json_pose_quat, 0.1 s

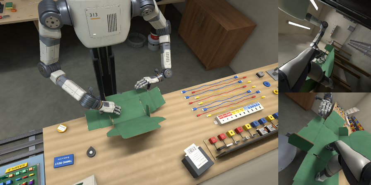R 324 -66 15, 1 2 -100, 10 99 2, 96, tips 16 -11 122, 21 104 125, 4 107 125, -12 107 122, -29 105 102. L 223 198 21, 33 -65 -68, 20 76 -62, 96, tips 15 12 123, 21 -104 125, 4 -107 125, -13 -107 122, -28 -103 103. Base. Camera 874 -139 1002, -52 26 -81, 35 93 7
{"right": {"position": [0.324, -0.066, 0.015], "rotation": [0.003, 0.050, 0.999, 0.012], "gripper": 0.096, "thumb": [0.016, -0.011, 0.122], "index": [0.021, 0.104, 0.125], "middle": [0.004, 0.107, 0.125], "ring": [-0.012, 0.107, 0.122], "little": [-0.029, 0.105, 0.102]}, "left": {"position": [0.223, 0.198, 0.021], "rotation": [0.193, 0.033, 0.917, -0.347], "gripper": 0.096, "thumb": [0.015, 0.012, 0.123], "index": [0.021, -0.104, 0.125], "middle": [0.004, -0.107, 0.125], "ring": [-0.013, -0.107, 0.122], "little": [-0.028, -0.103, 0.103]}, "base": [0.000, 0.000, 0.000]}

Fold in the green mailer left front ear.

{"right": {"position": [0.322, -0.066, 0.007], "rotation": [-0.002, 0.049, 0.999, 0.001], "thumb": [0.015, -0.008, 0.123], "index": [0.022, 0.106, 0.124], "middle": [0.004, 0.109, 0.125], "ring": [-0.013, 0.107, 0.122], "little": [-0.029, 0.104, 0.103]}, "left": {"position": [0.223, 0.177, 0.044], "rotation": [0.192, 0.033, 0.918, -0.345], "thumb": [0.015, 0.011, 0.123], "index": [0.021, -0.106, 0.124], "middle": [0.004, -0.106, 0.125], "little": [-0.028, -0.105, 0.102]}}
